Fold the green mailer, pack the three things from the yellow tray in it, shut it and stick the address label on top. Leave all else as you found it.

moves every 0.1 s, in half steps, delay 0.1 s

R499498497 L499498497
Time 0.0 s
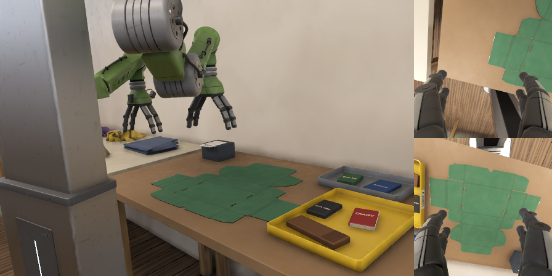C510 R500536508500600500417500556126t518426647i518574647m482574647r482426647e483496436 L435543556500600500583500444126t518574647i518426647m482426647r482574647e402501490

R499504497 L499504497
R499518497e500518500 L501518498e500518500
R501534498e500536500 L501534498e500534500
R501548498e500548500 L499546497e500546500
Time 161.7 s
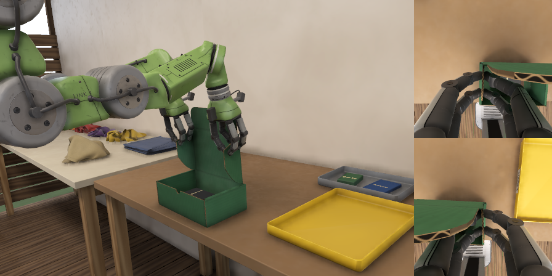C510 R513548471520596518567500426000t518494646i518506646m482506646r482494646e453502400 L477548513520596518565500424000t518506646i518494645m482493646r482505645e398502462

R467518477524508476500 L473518473522492471500
R469524473525502472500 L469522471524498470500
R470526474526500470500 L469524471526500470500
R472530475526500470500 L472526475526500470500
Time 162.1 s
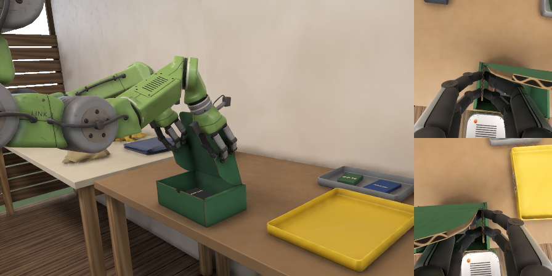C510 R507551468537587531561502421000t518494646i518506646m482506646r482494646e440514386 L472551508536587533571498430000t518506646i518493645m482493646r482505645e382510451

R474534477526500470500 L474532475526500470500
R476538478524500470500 L478534478526500470500
R479540479524500470500 L479536481528500471500
R481540479526500470500 L478538483528500471500
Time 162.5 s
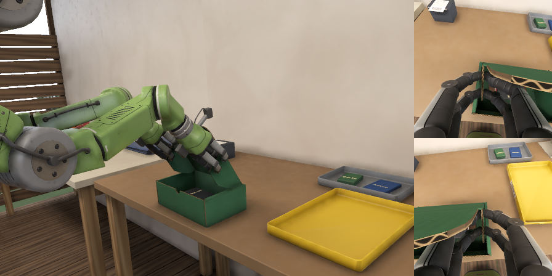C510 R502557463554570545561504421000t518494646i518506646m482506646r482494646e428524369 L467557503552571548571496429000t518505646i518493645m482493646r482505645e364519441

R483542482525500472500 L480538483526500470500
R484542484524500472500 L484538484524500472500
R488538486520500475500 L487534488522500476500
R490532491517500480500 L492528491519500479500
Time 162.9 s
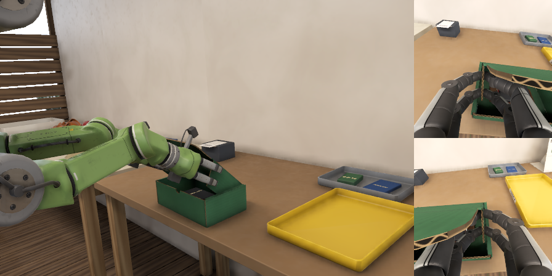C510 R499564460567549556562505422000t518494646i518506646m482506646r482494646e422530357 L463564500564549559570495428000t518506646i518493645m482493646r482505645e352526436

R494522494510500488500 L495516494511502487500
L499504497
hold
hold
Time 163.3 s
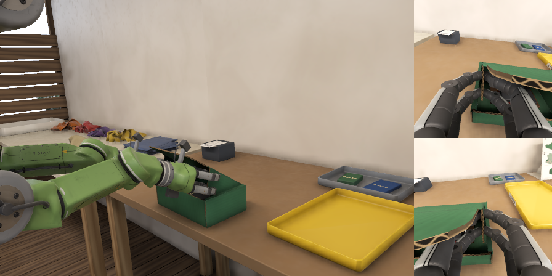C510 R498567459571538560563506422000t518494646i518506646m482506646r482494646e420533353 L462568499569538562568494427000t518505646i518493646m482493646r482505645e348530435

Rt500521489i500471482m500469480r500530481 Lt500478487i500529482m500532481r500472482
Rt500507497i500489495m500488495r500511495 L499498497t500492496i500511495m500512495r500489495
R497502497t500499500i500501500m500501500r500499500 Lt500501500i500499500m500499500r500501500
Rt500499500 L497498497t500501500
R499502497500500500500t500499499i500501499m500501499r500499499 Lt500502500i500499500m500499500r500501500
R497502497t500498499i500501499m500501499r500498499 L497496497t500502499i500499499m500499499r500502499
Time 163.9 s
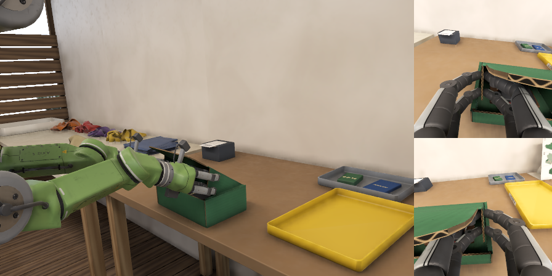C510 R497567459571538560563506422001t518491646i518508646m482509647r482492646e420533353 L462568499569538562569494427001t518507647i518490646m482490647r482507646e348530435

Rt500495499i500506500m500505499r500493500 Lt500506500i500496499m500496499r500506500
R495498494t500488500i500512501m500512499r500488501 L494496494t500511500i500489499m500489499r500512500
R479486481499498502500t500488501i500513501m500515499r500487501 L477486480501500503500t500512501i500486500m500487499r500512501
R465472466498498506500m500509500 L459474464505502504500i500490501m500490500r500509501
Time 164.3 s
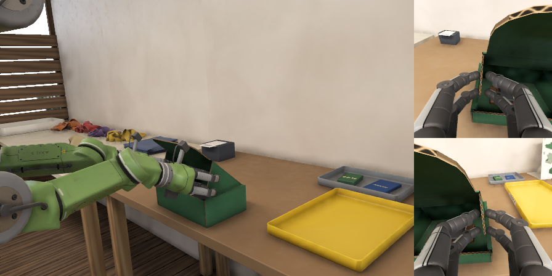C510 R497568458571538560563506422012t518485646i518513646m482515646r482486646e420533352 L462567498569538562568494427012t518514646i518485646m482485646r482513646e347530435

R473464454495496515500m500503501e475474459 L450466453505504506500i500497501m500497501
R493464450490492524500 L450466453506506506500
R520474458488490532500e469480513 L459466458511510512500i500502500
R543484471487488536500 L466468462515514519500r500501500
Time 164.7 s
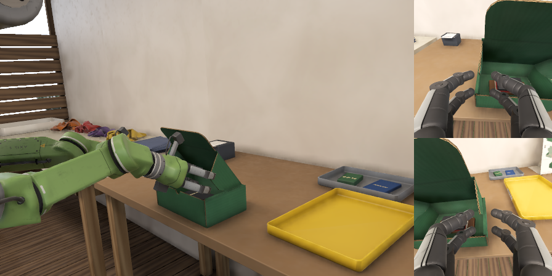C510 R492562450564547560564509424029t518477646i518522647m482524647r482478647e414528345 L452561490569538561567499425029t518522647i518477647m482477647r482521647e335525433

R555486480489486536500 L473468464518518522500
R570486497487484540500 L473462458522524530500
R590480526486482544500 L473450447532530539500
R601472553484484543500 L481442446537536547500
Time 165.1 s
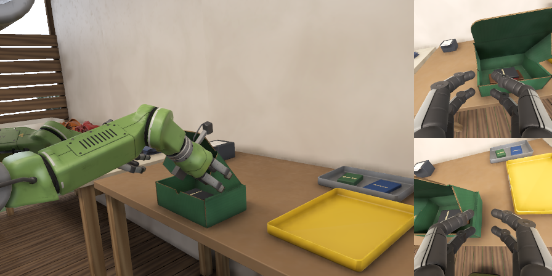C510 R502560445543567560567520429030t518477646i518523647m482523647r482477647e417526358 L445554481570542557555519419028t518522647i518478647m482477647r482522647e326521435

R598472569487488536500 L502442454537536547500
R588476574488490530500 L520444464534534546500
R575480574490490526500 L536448473532532544500
R564482575490492524500 L545448478531532541500
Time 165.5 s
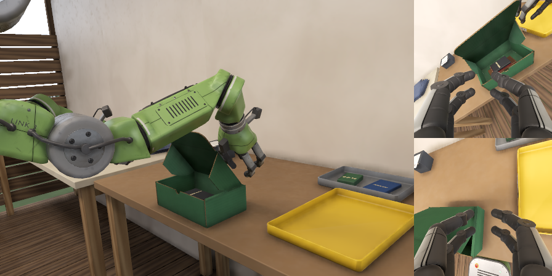C510 R522555458517581557567532434030t518477646i518523647m482523647r482477647e448518380 L444542471568551552522554419028t518522647i518478647m482477647r482522647e325521440

R537492583491494520500 L555448484531532541500
R495508601493494517500 L564442489534536544500
R457522610494496513500 L577442510537538549500
R430532608497498510500e499494565 L588448540539540550500
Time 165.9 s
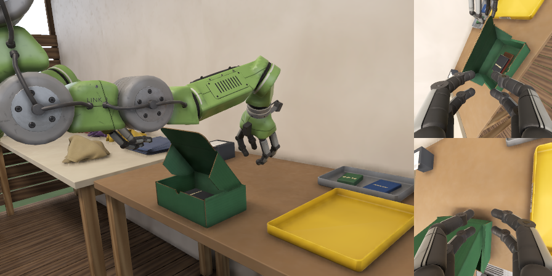C510 R530554476500585552566539436030t518477646i518523647m482523647r482477647e468505397 L456532468563559550483573434028t518522647i518478647m482477647r482522647e344521440

R416536606498498508500e485504560 L573462548530532539500
R415540603498498508500 L535480528515516519500
R430530581498498506500
R461516538
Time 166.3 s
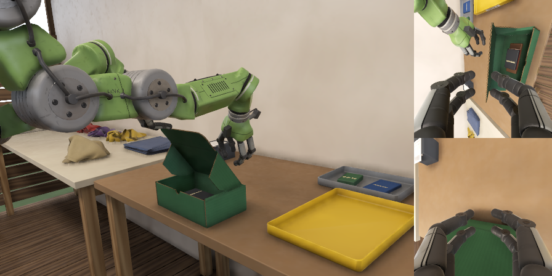C510 R515560499493587549564542436030t518477646i518523647m482523647r482477647e467503411 L471524475557566550451575457028t518522647i518478647m482477647r482522647e366518440

hold
hold
R499500497
hold
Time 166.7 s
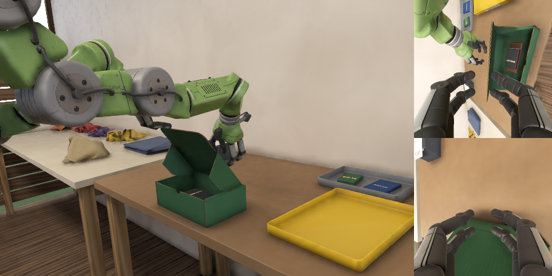C510 R511562504492587549564542436030t518477646i518523647m482523647r482477647e466503414 L470524475557565550451576457028t518522647i518478647m482477647r482522647e366518440

hold
R498500499 L500502500
R499500497
Le539556502
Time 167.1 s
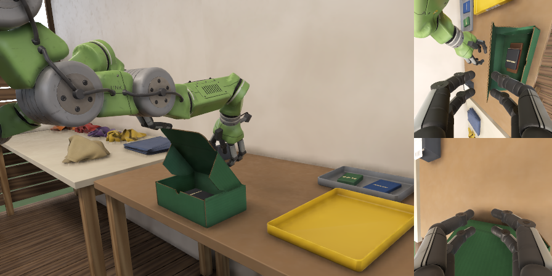C510 R511562504491587549564543436030t518477646i518523647m482523647r482477647e466503414 L470524476557565550451576457028t518522647i518478647m482477647r482522647e366518440

Le539556502
Le539556502
hold
R498498499
R496500499 L500502500t500496500i500503500m500504500r500497500
R490506493 L504520508500502500500t500494500i500505500m500506500r500495500
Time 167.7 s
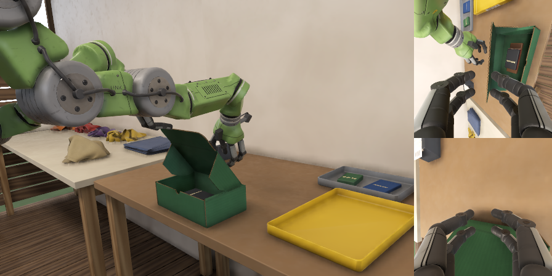C510 R511563504492587549564543436030t518477646i518523647m482523647r482477647e467503414 L471525475557565550451576457028t518522647i518478647m482478647r482522647e366519440

R483514486500502500500 L510540516t500494500i500505500m500506500r500495500
R480518483 L515544519t500494500i500505500m500506500r500495500
R481518486 L517538518t500494500i500505500m500506500r500495500
R488510490 L518534516t500494500i500505500m500506500r500495500
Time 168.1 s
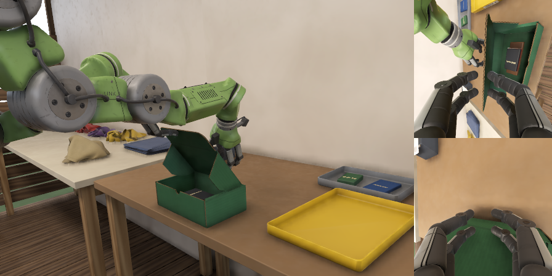C510 R508566501492587549563543435030t518477646i518523647m482523647r482477647e464506411 L473532479557566549450575457014t518514647i518484647m482485647r482516647e366520440

R495504494 L519532514t500494500i500505500m500506500r500495500
R495502496 L512520510t500494500i500505500m500506500r500495500
R492508493 Lt500495500i500505500m500506500r500495500
R490508491 Lt500499499i500505500m500501499r500495500
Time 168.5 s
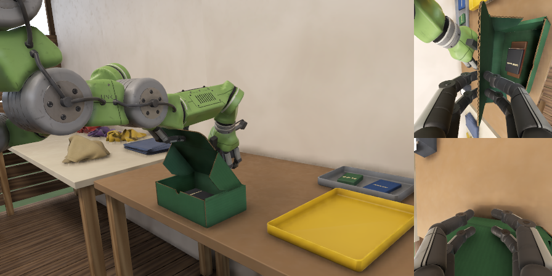C510 R506568500492587549563543435030t518477646i518523647m482523647r482477647e463507410 L477538482557566549450576457001t518507647i518489647m482490648r482510647e369522440

R490506491 L497500497501500498500t500500499i500501500r500495500
L494506494511500487500t500491496i500510495m500513494r500492496
R495502496500502500500 L488512490520500475500t500480490i500525486m500528485r500478487
L487516489526500470500t500472483i500537474m500540473r500466475
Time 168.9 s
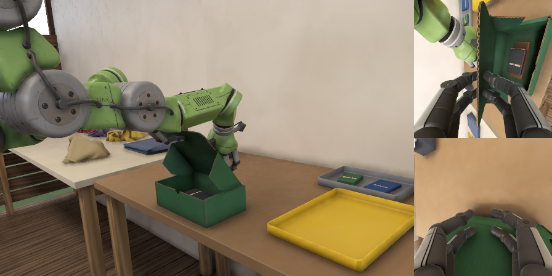C510 R506569499492587549563543435030t518477646i518523647m482522646r482477647e461509409 L476538481561560552455580461000t518506647i518491647m482491647r482506646e366523440

R496500499500500500500 L488518490529500469500t500471481i500540471m500542470r500465474
L488518492529500469500
Rm500501500 L490520493527500469500m500542470
L494520494527500467500
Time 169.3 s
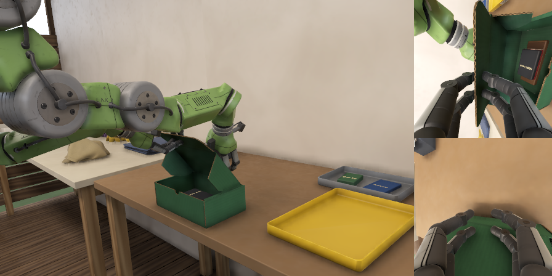C510 R505569499492587549563542435030t518477646i518523647m482522646r482477647e461509409 L474541480571535561473594478000t518504646i518491646m482492647r482504645e354529439

L495522496527500467500
Rm500502500 L497524497527500467500
L497524497527500467500
L499526497527500469500t500473483i500541470m500543469r500467476
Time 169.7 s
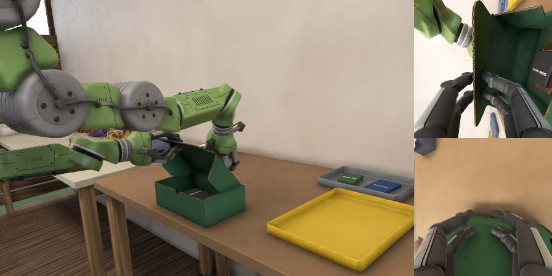C510 R505569499492587549563542435030t518477646i518523647m482523646r482477647e461509409 L473544479576506565496600496000t518503645i518491647m482491647r482504644e349536440

Rm500502501 L502526501527500469500
L504524501523500474500
L504524501517500480500
L506524502508500488500
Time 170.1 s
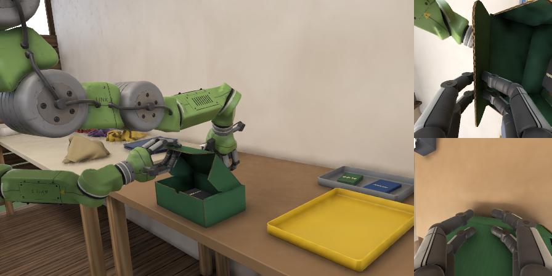C510 R505568499493587549563542435030t518477646i518523647m482523647r482477647e461509409 L472548478574480564515598513000t518503645i518491646m482491647r482503644e351542440

R499502497 L507526504
L510528507500500500500t500474483r500468477
L512528508
L512524508
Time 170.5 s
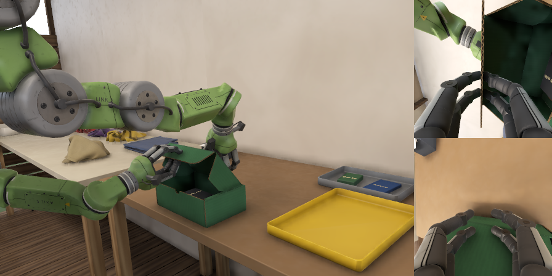C510 R505568499493586550563542435030t518477646i518523647m482523647r482477647e461509409 L473552479573475563519597517000t518504646i518492646m482492646r482504645e354544439

Rm500501500 L508518507t500472482i500539471m500541471r500466475
L507512504
hold
hold
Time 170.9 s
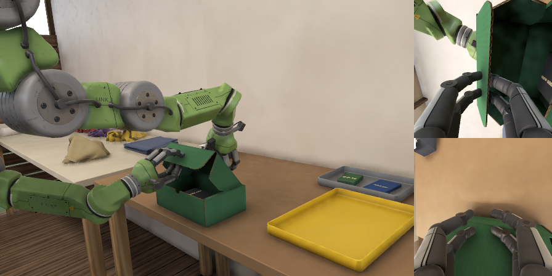C510 R505568500493586550563542435030t518477646i518523647m482523647r482477647e461509409 L474554480573474563520597517000t518505647i518493645m482493646r482506646e356544439

L506508506488500513500t500477487i500531481m500532481r500472482
R497504497498502499500 L508506509480502523500t500492496i500511495m500512495r500489495
R495504496493504489500 L506510508474502530500t500500499i500500501m500500501r500500499
R491504495487506481500 L505516506473500533500t500501499i500499500m500499500r500501499
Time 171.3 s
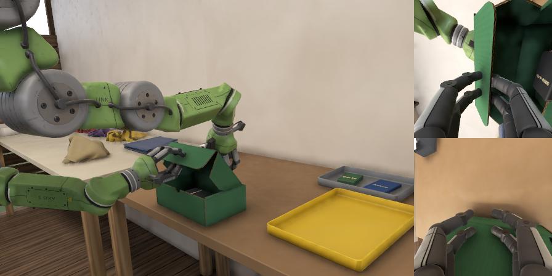C510 R506568500494587549564541435030t518477646i518523647m482523647r482477647e461509409 L475554481575485564511599509000t518506647i518491646m482491646r482507647e354543439

R489502494483508476500m500501500 L503520503473500533500t500501499m500500499r500501499
R488500492478508476500 L500518500471502533500t500500499i500503498m500503498r500502500
R485494489473506479500m500502501 L495524496471502533500t500503499i500502498m500502498r500504500
R481492486469506484500 L490532491470500535500t500508498i500498498m500499497r500511499
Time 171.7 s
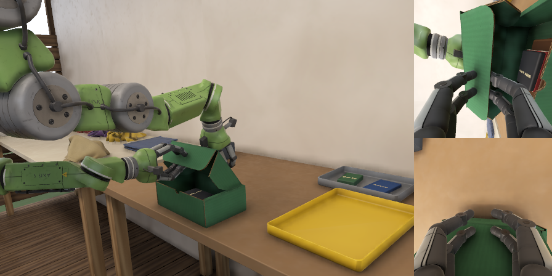C510 R505568499512592538566522428030t518477646i518523647m482522646r482477647e456509410 L475557481576513564490599491017t518513648i518480648m482480648r482511647e351539439

R482492484468506490500 L488534490472500535500t500514497i500493498m500495497r500517498
R484494484468504494500e495484522 L490530491473500533500t500517496i500488498m500490497r500520497e511470499
R489496488480504498500m500503500 L497516495483500522500t500512498i500487499m500489498r500514498
Lt500504501i500489500m500491500r500504501
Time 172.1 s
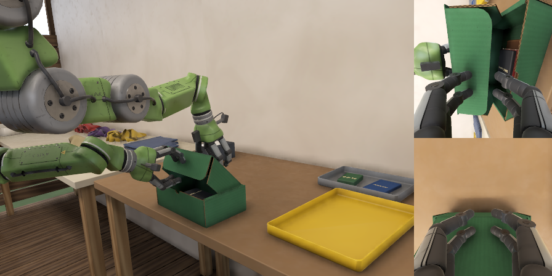C510 R502565496520596519565502424030t518477646i518523647m482522647r482477647e453505416 L472563478570539559470592475044t518531645i518470645m482471645r482530645e351534439

R494502492 L501500498497500503500t500498502i500492501m500494500r500498501
L501498498m500496501r500496501
Lm500498501
Rm500502501r500499500 Li500498502
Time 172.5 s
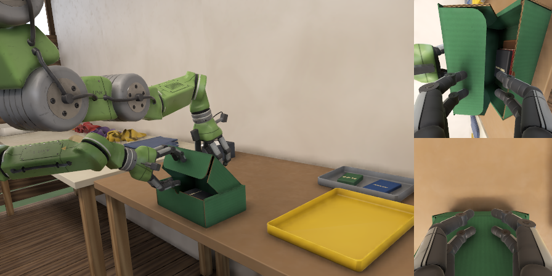C510 R502565496520596517564501423030t518477646i518523647m482523646r482477647e453505417 L472564478570541558468591473051t518531647i518463645m482465645r482531646e351533439

Lm500500501
R494508492 L499508497493500508500i500499502m500501502
R489512488 L490522493486500519500i500500502m500502501
R486514485497500501500 L485532489485500520500i500501502m500503501
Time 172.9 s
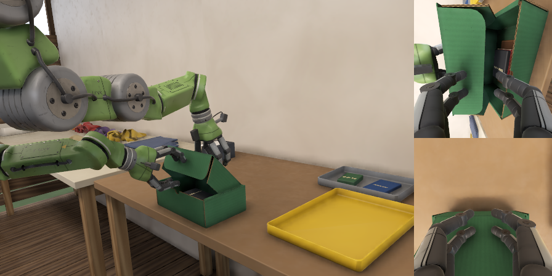C510 R502565496520596517564501423030t518477646i518523647m482523647r482477646e453505417 L471565478568545557465589470051t518530647i518463646m482464646r482530646e351533439

R485516487m500502501 L487536489489500515500i500502501m500503500
R487516488 L490538491493500508500i500500501m500504500
R488516490 L494536494i500499501
R490514491 L495534494
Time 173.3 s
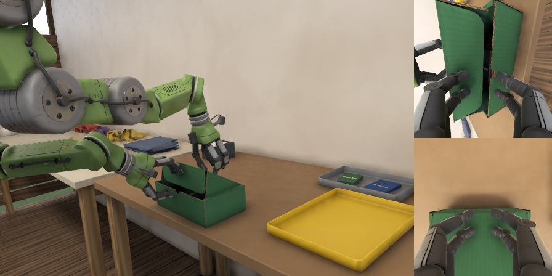C510 R500567494520597517564500423030t518477646i518523647m482523647r482477646e452506415 L468572475565555553458584465046t518530647i518468647m482469647r482530646e351532439

R492514491 L495532494
R492514491m500501500 L490522491i500496501
R492516493 L483504486
R492518493r500500501 L481488481i500495501
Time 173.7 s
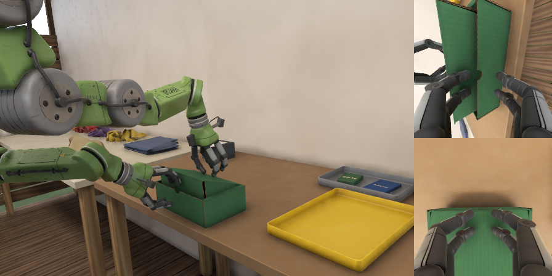C510 R499568493520597517564500423030t518477646i518523647m482523647r482477646e451507414 L466578473564555553458583465045t518530647i518469647m482470647r482530646e350533439

R490520491 L481478479i500494501
R492518491e497500495 L484460478501498498500i500501500e491498503
R494516492m500500501 L491436476503500497500i500504499
R494518492 L495420475506500495500i500505499
